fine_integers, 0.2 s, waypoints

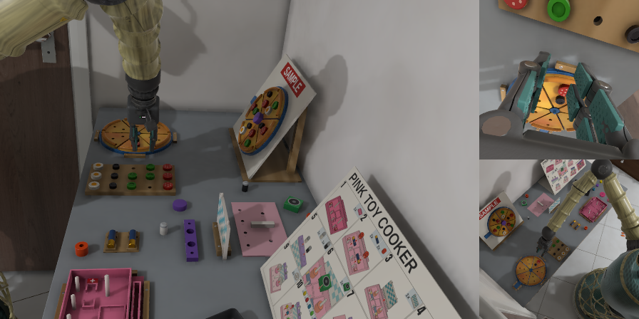R 647 -29 67, 10 28 -95, -93 36 1, 33. Camera 280 -1102 683, 47 73 -50, 87 -48 11
64661,-2919,6740,-16334,23761,2574,3288

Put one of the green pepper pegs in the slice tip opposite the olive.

64042,-7809,6418,-16366,23807,2536,3288
